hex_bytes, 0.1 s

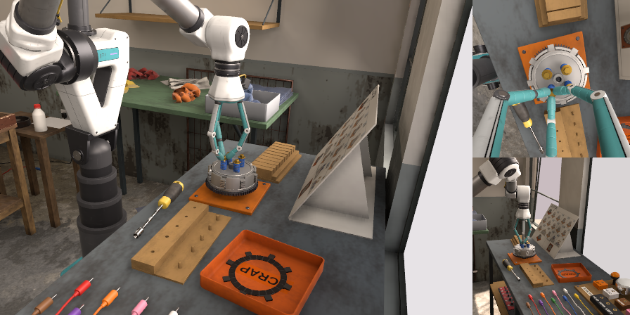R -15 367 860, 0 100 0, 43 0 -90, 6, tips 0 -8 198, 9 5 198, -8 5 199. Base. Camera 482, 2 40 92, 100 -4 0

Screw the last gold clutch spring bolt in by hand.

7F78078017F77FFA6BFFF800800800800800800800800800800800800
